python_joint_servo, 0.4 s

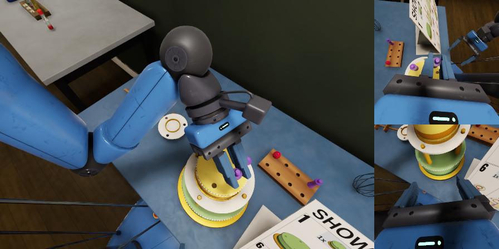R joints 2 -51 137 41 -63 113, 227 -90 178, 42 57 -71, 81 -59 0, 94. L joints -13 -4 142 46 -113 138, 339 4 342, 7 -70 -71, -99 -11 1, 19. Torso joints 792. Base. Camera 224 -34 669, 23 46 -86, 88 -48 -2
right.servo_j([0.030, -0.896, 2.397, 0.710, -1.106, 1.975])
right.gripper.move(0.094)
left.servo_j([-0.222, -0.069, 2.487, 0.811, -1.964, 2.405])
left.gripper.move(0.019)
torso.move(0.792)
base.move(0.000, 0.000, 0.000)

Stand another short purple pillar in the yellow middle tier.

right.servo_j([0.028, -0.897, 2.397, 0.709, -1.104, 1.977])
left.servo_j([-0.215, -0.124, 2.479, 0.802, -1.929, 2.347])
left.gripper.move(0.000)
